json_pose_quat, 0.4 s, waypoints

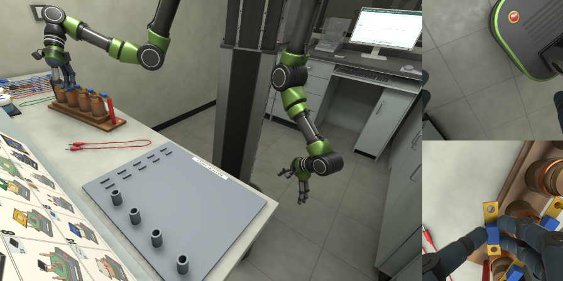R 348 -608 1008, -1 1 -100, -92 -39 1, 9, tips 0 -13 145, 12 13 147, -12 13 146. L 167 315 674, -11 -10 -99, -69 -71 15, 126, tips 0 75 145, 12 -74 147, -12 -74 147. Base. Camera 915 192 1337, -79 -26 -56, -35 93 6
{"right": {"position": [0.348, -0.608, 1.008], "rotation": [0.001, -0.834, 0.552, 0.006], "gripper": 0.009, "thumb": [0.000, -0.013, 0.145], "index": [0.012, 0.013, 0.147], "middle": [-0.012, 0.013, 0.146]}, "left": {"position": [0.167, 0.315, 0.674], "rotation": [0.066, 0.923, -0.378, -0.033], "gripper": 0.126, "thumb": [0.000, 0.075, 0.145], "index": [0.012, -0.074, 0.147], "middle": [-0.012, -0.074, 0.147]}, "base": [0.000, 0.000, 0.000]}

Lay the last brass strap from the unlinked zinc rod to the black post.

{"right": {"position": [0.289, -0.742, 1.032], "rotation": [-0.005, -0.716, 0.698, 0.004], "gripper": 0.000, "thumb": [0.000, -0.005, 0.142], "index": [0.012, 0.005, 0.144], "middle": [-0.012, 0.006, 0.144]}}
